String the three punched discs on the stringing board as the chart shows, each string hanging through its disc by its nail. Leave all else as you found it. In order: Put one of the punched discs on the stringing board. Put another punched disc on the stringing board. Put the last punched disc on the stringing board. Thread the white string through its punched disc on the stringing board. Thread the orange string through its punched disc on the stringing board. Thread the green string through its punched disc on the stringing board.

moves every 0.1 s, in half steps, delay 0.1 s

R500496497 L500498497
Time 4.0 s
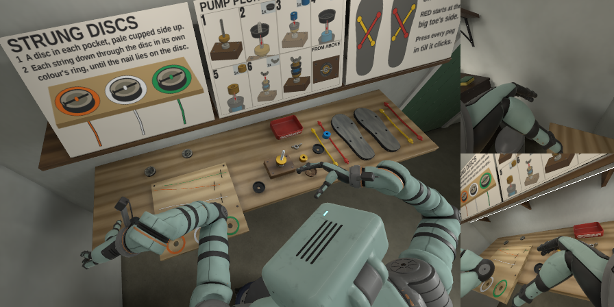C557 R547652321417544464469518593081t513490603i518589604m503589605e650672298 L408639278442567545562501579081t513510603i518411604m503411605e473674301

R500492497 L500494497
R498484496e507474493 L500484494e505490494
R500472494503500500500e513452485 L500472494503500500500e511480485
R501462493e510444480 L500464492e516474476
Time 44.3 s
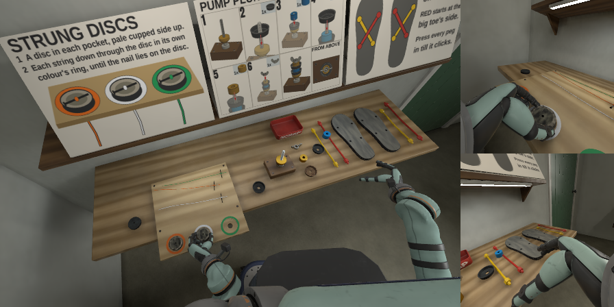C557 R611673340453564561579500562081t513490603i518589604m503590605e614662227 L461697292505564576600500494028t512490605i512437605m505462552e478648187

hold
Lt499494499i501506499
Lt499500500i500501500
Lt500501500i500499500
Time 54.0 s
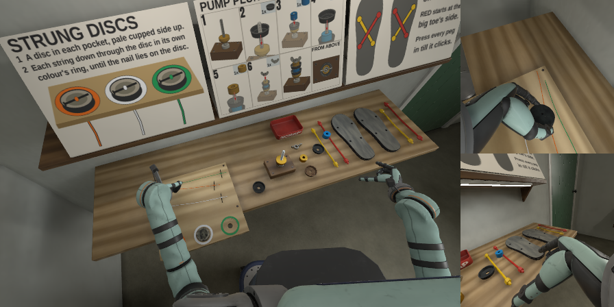C557 R610673341452564560578500562060t513490603i513588604m505537563e614662227 L438683333548562562568429518026t512487604i513435605m505462553e465661246

R428478495513480518500t500509502i500492501m500500499e538492496 L592480536496512442500e504490544
R415474496515476521500t500499501i500504499e520496500 L596478529496510442500e501492533
R408472498517476523500t500501500i500504498e506500503 L599474521498506443500e498496516
R405472498517476523500i500505498 L599470509496504442500e499500501
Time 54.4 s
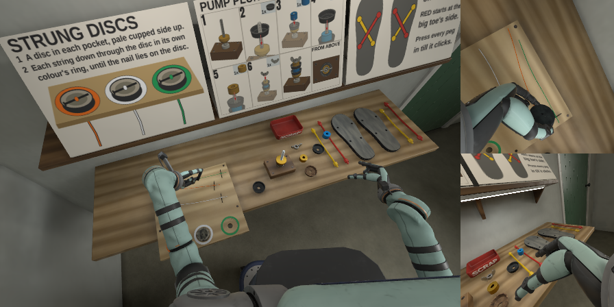C557 R595669340438552558569503572046t513498605i513576607m505537562e620661226 L459678343575536555534407514026t512487604i513435605m505462553e464659256

R407472496518474524500i500502498m500500501 L599468501496500442500e501504490
R407470496518474524500t500502499 L599466492496498442500e500506477
R405470498518474524500t500503500 L599464487495496443500e499506470
R405472498517474523500t500503500i500499500 L601462485495496443500e502506467
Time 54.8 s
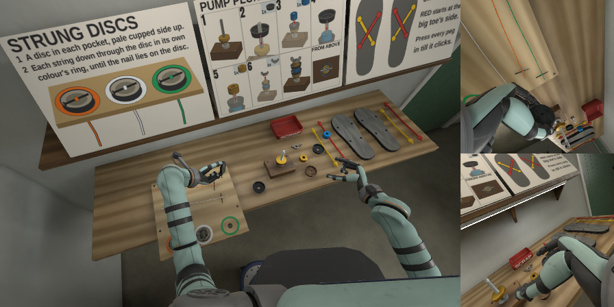C557 R573663339420532551555504584047t513499605i513579606m505537563e619662229 L482670344584502555493401515026t512487604i513435605m505462553e464660254

R407472499518476521500t500516500i500484501m500500498 L601462485495496443500e509508469
R407472499518476524500t499500500i500498500m500500499 L599464484495494443500e516510470
R409472499517476523500 L595466485495494446500e519508473
R418474499515478519500t500493499m500500501 L588466487496496450500e519506479
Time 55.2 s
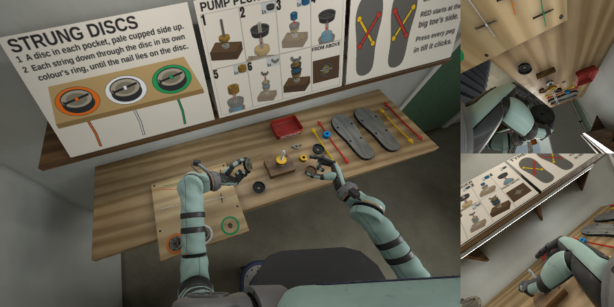C557 R551657338408511538538501592033t513508605i513571606m505537562e617663236 L504661342575470559452414517026t512487604i513435605m505462553e467662247

R438480500511482514500 L568474489497496463500e514504486
R459486498507488510500 L545484492497498475500e509502492
R479492498504494507500 L526492495499500484500e500500497
R492494497 L513496496e494500500
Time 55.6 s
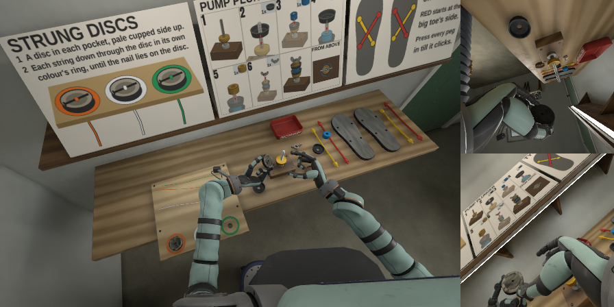C557 R537652338403498526526497596043t513501604i513577605m505537562e615663245 L518655341562451561430431516026t512487604i513435605m505462553e470663244

R497496497 Le496500499
L500496497500500500500
hold
hold
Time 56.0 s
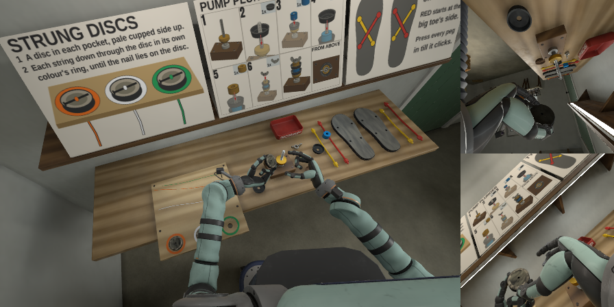C557 R536652338403496525525496597044t513501604i513577605m505537562e615663246 L520655340561449561428433516026t512487604i513435605m505462553e469663244

hold
R479498504501498499500 L501496499
R456498510
R452498511
R456500510
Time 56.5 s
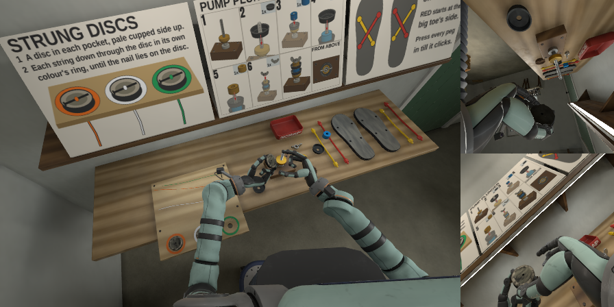C557 R530652339403496524524496597044t513501604i513577605m505537562e611664248 L520655340561449561428433516026t512487604i513435605m505462553e469663244

R465500507
R477502503
R490500501
R496498501
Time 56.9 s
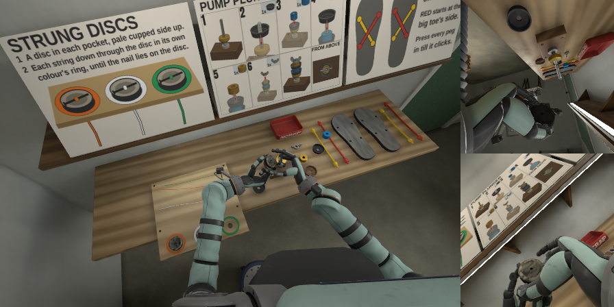C557 R523653341403497524524496597044t513501604i513577605m505537562e603664250 L520655340561449561428433516026t512487604i513435605m505462553e469663244

hold
hold
R500498497
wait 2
R501496499
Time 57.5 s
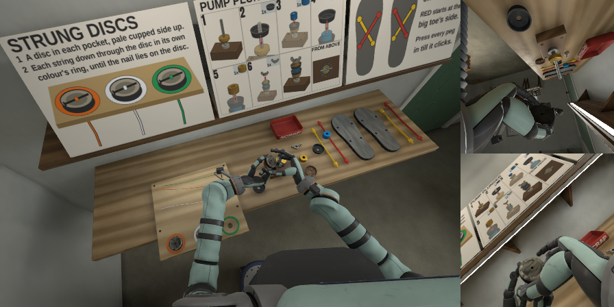C557 R522654341403497524524496597044t513501604i513577605m505537562e602664250 L520655340561449561428433516026t512487604i513435605m505462553e469663244

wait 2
Rt500507500i499494500
hold
Rt500506500i500495500
Rt500504500i500495500
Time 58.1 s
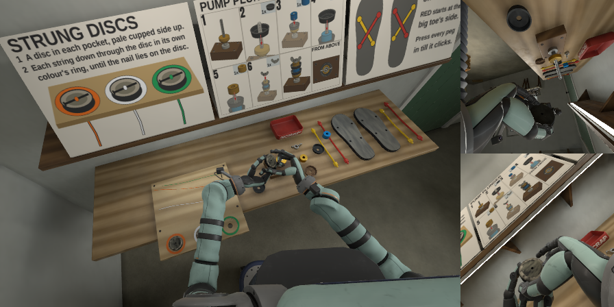C557 R522654341403497524524496597035t513507604i512572605m505537562e602664250 L520655340561449561428433516026t512487604i513435605m505462553e469663244

Rt500504500i500495500
Rt500504500i500495500
Rt500505500i500495500
Rt500499500i500495500
Rt500500501i500499500
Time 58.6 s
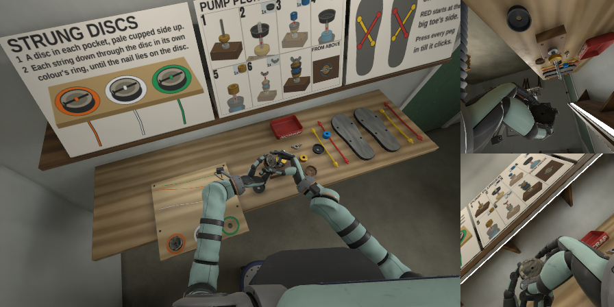C557 R522654341403497524524496597028t513511604i513566605m505537562e602664250 L520655340561449561428433516026t513487604i513435605m505462553e469663244

Rt500505500i500496500m500500499
Rt501510499i501493499m500500497
Rt501513498i501490498
Ri501490498m500500497
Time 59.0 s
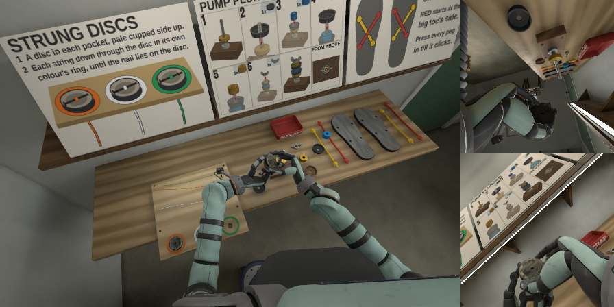C557 R522654341403497524524496597027t513511604i512565605m505537561e602664250 L520655340561449561428433516026t513487604i513435605m505462553e469663244

Rt500512498i501488498m500500497
Rt500512499
Rm500500497
hold
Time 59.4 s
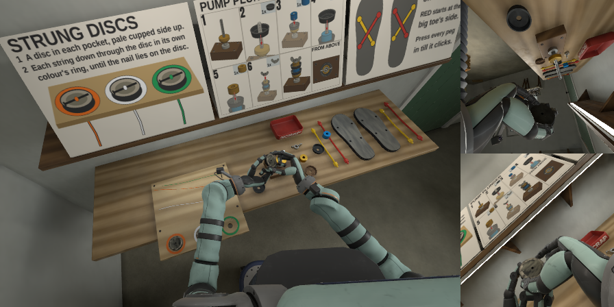C557 R522653341403497524524496597026t513512604i512564605m505537557e602664250 L520655340561449561428433516026t513487604i513435605m505462553e469663244

Lt500494499i501506499
Rm500500498 Lt500499500i500500501
Lt500501500i500499500
Lt500502500i500499500
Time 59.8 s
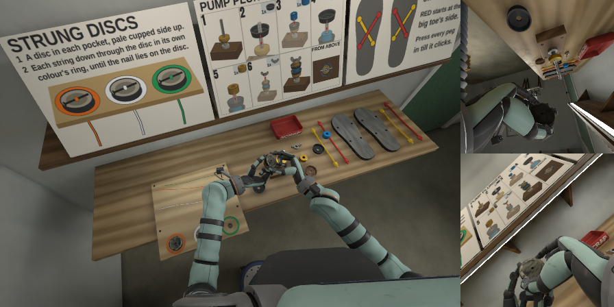C557 R522654341403497524524496597026t512512605i512564605m505537554e602664250 L520655340561449561428433516028t513488604i513433606m505462553e469663244

Rm500501498 Lt500502500i500499499
Lt500503500i500498500
Lt500508500i500492500m500501503
Lt500508500i500491500m500501506
Lm500501506
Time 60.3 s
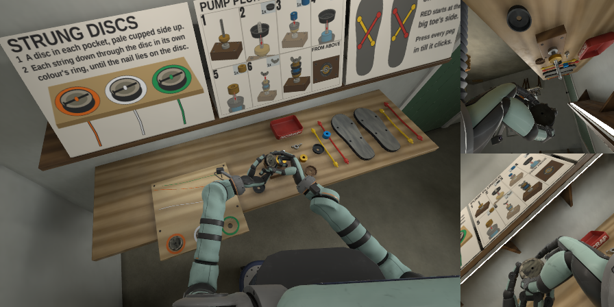C557 R522654341403497524524496597027t512512605i512564605m505538552e602664250 L520655340561449561428433516034t512492604i513430606m505463554e469663244

Lm500500505
Lm500500504
hold
hold
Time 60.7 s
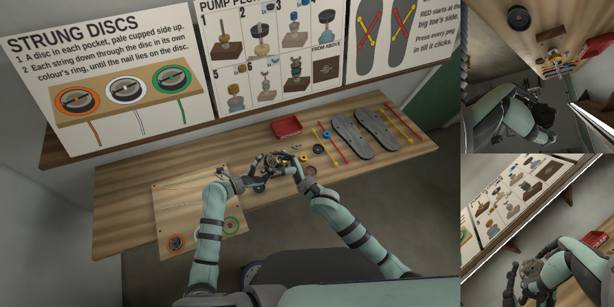C557 R522654341403497524524496597027t512512605i512564605m505538552e602664250 L520655340561449561428433516042t513498604i513423605m505464562e469663244

hold
R521484490 L485500487
R537474480501498499500 L468504476
R520488466500494492500 L462504473501500504500
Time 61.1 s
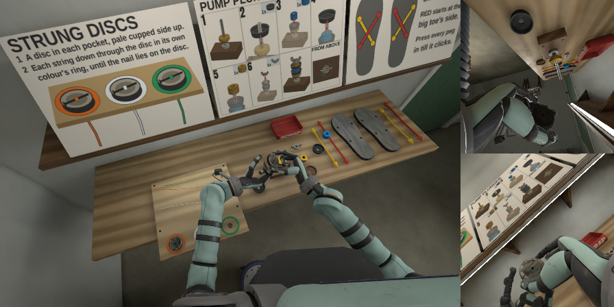C557 R526651340403498524524495597027t512512605i512564605m505538552e607664249 L516656338561450561428433516043t513498604i513423605m505464562e467662241

R490510456499490482500 L459506476503498511500
R462530453499486476500 L453508484507498527500
R444544451497484472500 L451510493508498542500e452484494
R437548450496482470500 L452510497508498551500e452482497
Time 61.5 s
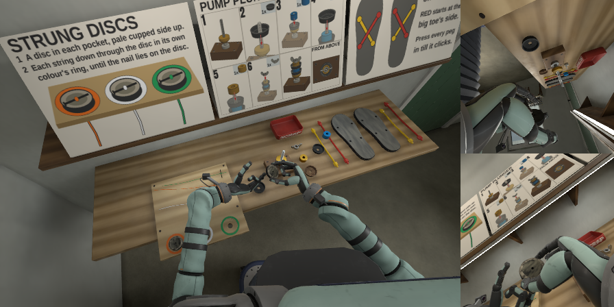C557 R521657330402512516515493599027t512512605i512564605m505538552e609664247 L508658334567458561439422514043t513498604i513423605m505464562e460661237

R435550449496482470500 L453508498509498552500
R437550450497482469500 L455508497511498554500
R437548450497482469500 L455508497511496554500
R438548449496482470500e469500508 L455508497509496552500e466482497
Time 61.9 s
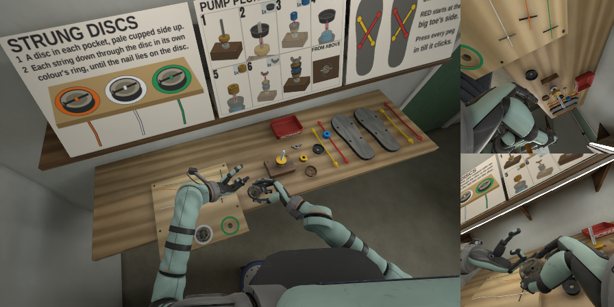C557 R507669319406535503500493600027t512512605i512564605m505538552e604664246 L497662334578485560476403507043t513498604i513423605m505464562e449656236

R437548447496484470500e463498508 L456508495509496552500e473484498
R435548449497484469500e463496517 L458508497511496554500e476486498
R438548451497482472500e470494535 L458508497509498555500e479486498
R451550461497486477500e483492545 L458508497508498554500e484488498
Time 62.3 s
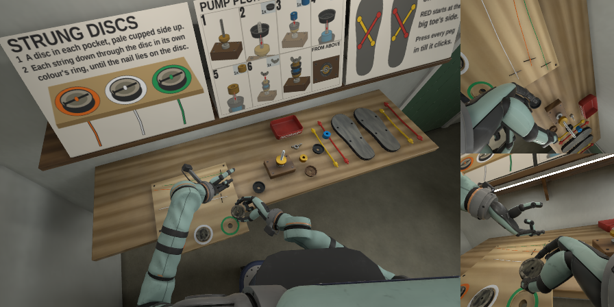C557 R491683305419557489485497599027t512512605i512564605m505538552e594663250 L485666333576517562522402499043t513498604i513423605m505464562e441651235

R466550471497490483500e488492545 L458508497509496552500e494496494
R485544484499494490500e497494537 L460510497511496554500e523516489
R497532494e503496528 L462510495511496554500e555534485
R501518499e504496521 L462510495511496554500e572540482
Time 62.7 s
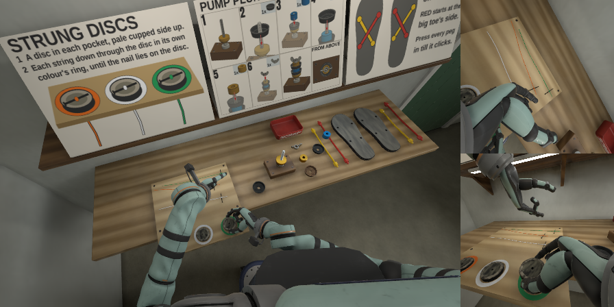C557 R486693301424564485480499598027t512512605i512564605m505538552e592662256 L476669332565539565555417494043t513498604i513423605m505464562e442652234

R501508499e503498514 L460512497509496555500e577536481
L462512495509496555500e567528479
L460514494511496554500e534512478
L460514494511496554500e503498477
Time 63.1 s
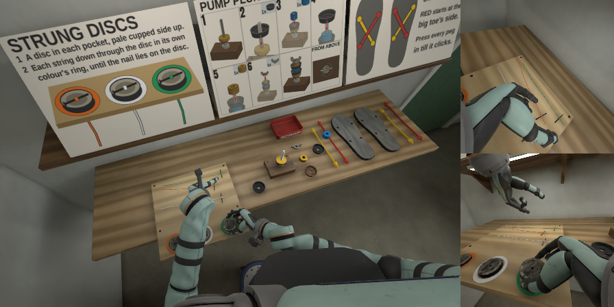C557 R486695301424564485480499598027t512512605i512564605m505538552e593662259 L466672332543557570584447491043t513498604i513423605m505464562e457659230

L462514495509496552500e487492482
L465514495510496550500e483490486
L469512497508498545500e485492487
L477508497507498535500e490496493
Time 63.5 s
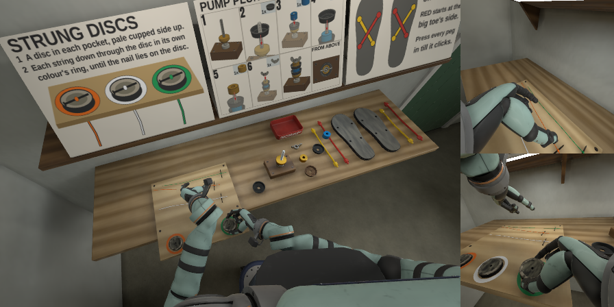C557 R486695301425564485480499598027t512512605i512564605m505538552e593662259 L456676331517565574598484491043t513498604i513423605m505464562e455658226

L486504497505498523500
L493502499503498511500
Le511504497
L501496499501500501500
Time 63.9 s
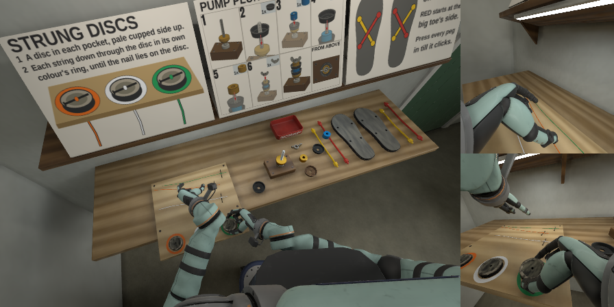C557 R486695301424564485480499598027t512512605i512564605m505538552e593662259 L452678331506564576600499492043t513498604i513423605m505464562e454658224

L501496499
hold
hold
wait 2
R504496499
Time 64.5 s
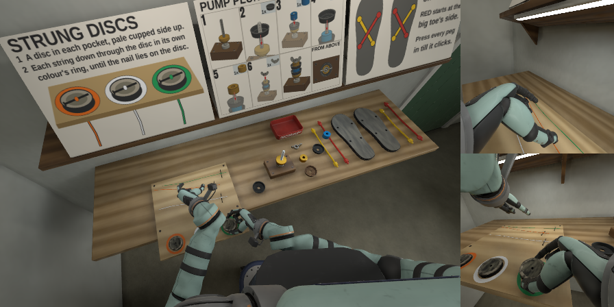C557 R486695301424564485480499598027t512512605i512564605m505538552e593662259 L452678331506564576600500492043t513498604i513423605m505464562e455658224

L503496497
hold
hold
hold
R504502499
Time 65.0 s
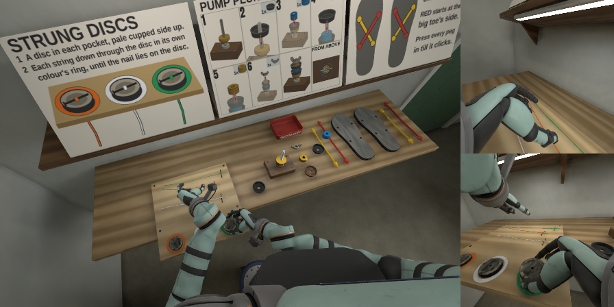C557 R486695301424564485480499598027t512512605i512564605m505538552e593662259 L452678330506564577600500492043t513498604i513423605m505464562e455658224

R506506500
R506506500
R503502500
R503500500
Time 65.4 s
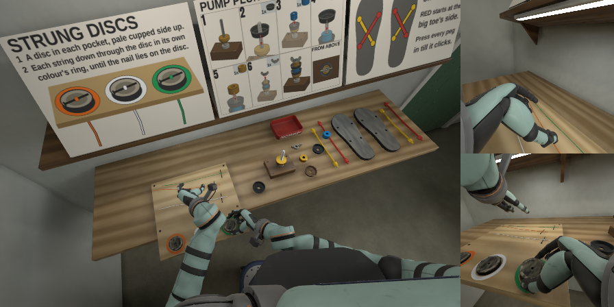C557 R487697301424564485480499598027t512512605i512564605m505538552e593662259 L452678330506564576600500492043t513498604i513423605m505464562e455658224

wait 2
Rt501509499i501492499
Rt500503500i500497500
Rt500499500i500501500
Rt500499500i500501500
